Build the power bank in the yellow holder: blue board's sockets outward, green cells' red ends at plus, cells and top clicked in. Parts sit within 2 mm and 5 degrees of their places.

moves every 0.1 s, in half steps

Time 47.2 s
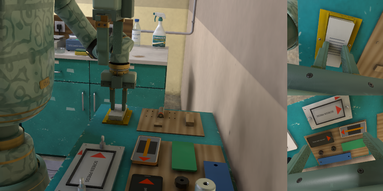C520 R484536407501600500513500599110e455487340 L482597483500600499600500491026e454557549

L500456500
L498422500500500498540
L496426500500500500540
L498450502500500500540
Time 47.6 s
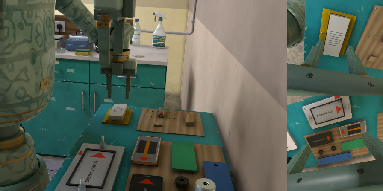C520 R484536407501600500513500599110e455486340 L482585483501600499600499491063e463549551

L500474502500500500517
Le502498498
hold
hold
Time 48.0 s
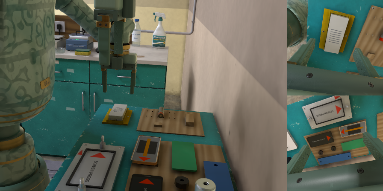C520 R484536407501600500513500599110e455486340 L482582483501600499600499491080e465547551

hold
hold
hold
hold
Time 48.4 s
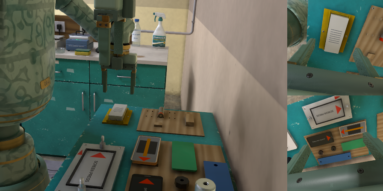C520 R484536407501600500513500599110e455486340 L482582483501600499600499491080e465547551

hold
hold
hold
hold
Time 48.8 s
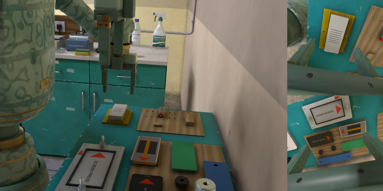C520 R484536407501600500513500599110e455486340 L482582483501600499600499491080e465547551

done
